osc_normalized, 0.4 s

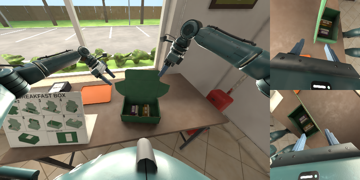R 563 -106 314, 12 32 -94, 93 -36 0, 65. L 580 199 227, 1 -62 -79, -100 -2 0, 70. Base. Head 5 42. Camera 113 7 570, 74 6 -67, 8 -100 0

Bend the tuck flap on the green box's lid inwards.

[0.043, 0.201, 0.126, 0.119, -0.022, 0.524, -0.18, 0.000, 0.000, 0.000, 0.000, 0.000, 0.000, -0.27, 0.000, 0.000, 0.000, 0.000, 0.000]
